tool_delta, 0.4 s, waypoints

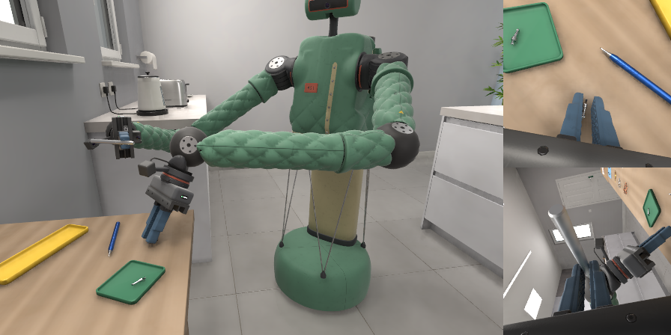R -311 157 683, 44 -7 -90, -2 100 -9, 8. L -220 328 537, -40 84 -37, -67 0 74, 12. Camera 348, 0 31 95, 100 1 0

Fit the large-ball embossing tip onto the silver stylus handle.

R500500500500500500492 L501499489499451503500
